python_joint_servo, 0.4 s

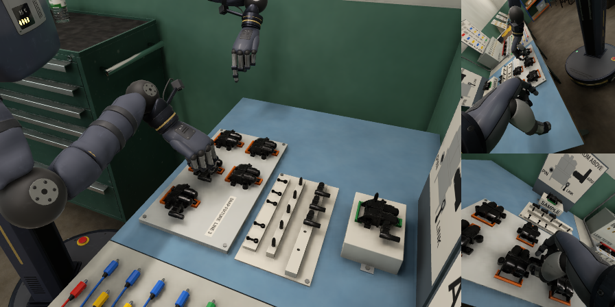R joints 28 24 -67 110 -6 -95 96, 467 -79 36, 14 8 -99, 87 -48 8, 11, tips 15 29 124, 15 65 125, 6 44 73, -10 41 65, -21 39 59. L joints 75 42 -89 53 123 -84 -106, 570 296 121, 0 0 -100, 35 94 0, 45, tips 15 -6 124, 15 -88 126, 6 -44 74, -10 -40 66, -22 -39 60. Torso joints 769. Base. Camera 533 -740 552, 0 81 -59, 100 -1 -2
right.servo_j([0.497, 0.426, -1.166, 1.926, -0.113, -1.665, 1.672])
right.gripper.move(0.011)
right.move_thumb(0.015, 0.029, 0.124)
right.move_index(0.015, 0.065, 0.125)
right.move_middle(0.006, 0.044, 0.073)
right.move_ring(-0.010, 0.041, 0.065)
right.move_little(-0.021, 0.039, 0.059)
left.servo_j([1.307, 0.727, -1.545, 0.922, 2.145, -1.473, -1.844])
left.gripper.move(0.045)
left.move_thumb(0.015, -0.006, 0.124)
left.move_index(0.015, -0.088, 0.126)
left.move_middle(0.006, -0.044, 0.074)
left.move_ring(-0.010, -0.040, 0.066)
left.move_little(-0.022, -0.039, 0.060)
torso.move(0.769)
base.move(0.000, 0.000, 0.000)

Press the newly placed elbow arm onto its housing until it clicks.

right.servo_j([0.488, 0.393, -1.180, 1.949, -0.138, -1.716, 1.675])
right.move_middle(0.006, 0.044, 0.074)
right.move_ring(-0.010, 0.040, 0.066)
right.move_little(-0.021, 0.039, 0.060)
left.move_thumb(0.015, -0.005, 0.124)
left.move_middle(0.006, -0.043, 0.073)
